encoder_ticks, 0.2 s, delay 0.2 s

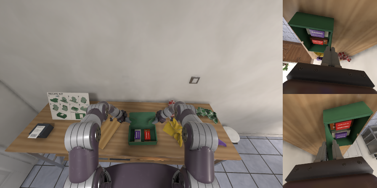R joints 6 52 51 42 49 51 -134, 518 -106 1004, 1 59 -81, -100 -1 -2, 20. L joints 7 51 52 43 51 50 -136, 518 108 1007, 3 -60 -80, 100 1 3, 4. Torso joints 934. Base. Camera 26 1 1814, 72 0 -69, 0 -100 0
2117,2637,2629,2522,2602,2629,525,20,2123,2624,2635,2541,2624,2620,503,4,934,0,0,2048

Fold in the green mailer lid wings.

2117,2656,2610,2513,2592,2641,545,5,2123,2644,2616,2531,2613,2631,523,0,934,0,0,2048
